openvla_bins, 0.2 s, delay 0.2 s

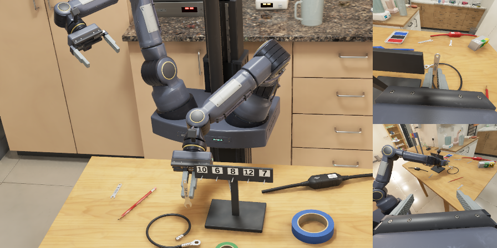R -280 -226 1933, 64 68 -36, -75 46 -46, 110. L 4 191 1601, -14 88 -46, -97 -4 22, 11. Base. Camera 1956, -8 -85 -51

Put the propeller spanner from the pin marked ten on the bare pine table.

128 128 128 128 128 128 255 126 128 128 127 141 121 18 128 128 128
